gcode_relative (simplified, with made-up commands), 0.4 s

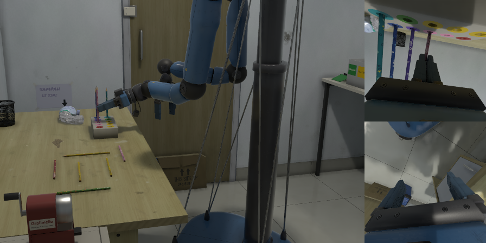R 363 -139 41, 0 0 -100, 32 95 0, 94. L 570 95 109, 81 48 -34, -51 86 0, 6. Base. Camera -309 1665 576, 30 -91 -28, -95 -31 1

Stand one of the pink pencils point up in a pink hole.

T2 G91 G1 X-0.3 Y0.4 Z-19.3 A0.0 B0.0 C0.0 S0.3
